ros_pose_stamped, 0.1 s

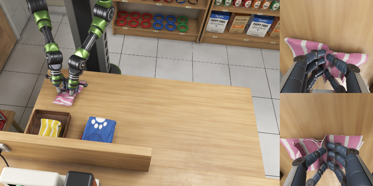R 474 17 17, -4 16 -99, -100 6 5, 0, tips 0 -8 142, 12 9 144, -12 9 145. L 480 81 18, -6 -15 -99, 100 -7 -5, 0, tips 0 8 142, 12 -10 145, -12 -8 145. Base. Camera 1303 589 1356, -55 -6 -83, -17 99 4
right_pose: {position: {x: 0.4742, y: 0.0169, z: 0.0171}, orientation: {x: -0.683, y: 0.725, z: 0.074, w: 0.040}}
right_gripper: {position: 0.0002}
right_thumb: {thumb_x: 0.0000, thumb_y: -0.0085, thumb_z: 0.1422}
right_index: {index_x: 0.0115, index_y: 0.0090, index_z: 0.1442}
right_middle: {middle_x: -0.0115, middle_y: 0.0086, middle_z: 0.1445}
left_pose: {position: {x: 0.4802, y: 0.0806, z: 0.0175}, orientation: {x: 0.727, y: 0.681, z: -0.075, w: 0.034}}
left_gripper: {position: 0.0000}
left_thumb: {thumb_x: 0.0000, thumb_y: 0.0077, thumb_z: 0.1422}
left_index: {index_x: 0.0115, index_y: -0.0096, index_z: 0.1445}
left_middle: {middle_x: -0.0115, middle_y: -0.0081, middle_z: 0.1445}
base: {forward: 0.0000, left: 0.0000, turn_left: 0.000}

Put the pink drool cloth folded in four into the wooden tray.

right_pose: {position: {x: 0.4745, y: 0.0164, z: 0.0214}, orientation: {x: -0.683, y: 0.725, z: 0.073, w: 0.040}}
right_gripper: {position: 0.0000}
right_thumb: {thumb_x: 0.0000, thumb_y: 0.0055, thumb_z: 0.1352}
right_index: {index_x: 0.0115, index_y: -0.0021, index_z: 0.1399}
right_middle: {middle_x: -0.0115, middle_y: -0.0020, middle_z: 0.1402}
left_pose: {position: {x: 0.4793, y: 0.0817, z: 0.0217}, orientation: {x: 0.727, y: 0.681, z: -0.075, w: 0.034}}
left_thumb: {thumb_x: 0.0000, thumb_y: -0.0053, thumb_z: 0.1353}
left_index: {index_x: 0.0115, index_y: 0.0018, index_z: 0.1402}
left_middle: {middle_x: -0.0115, middle_y: 0.0023, middle_z: 0.1403}
base: {forward: 0.0000, left: -0.0002, turn_left: 0.000}
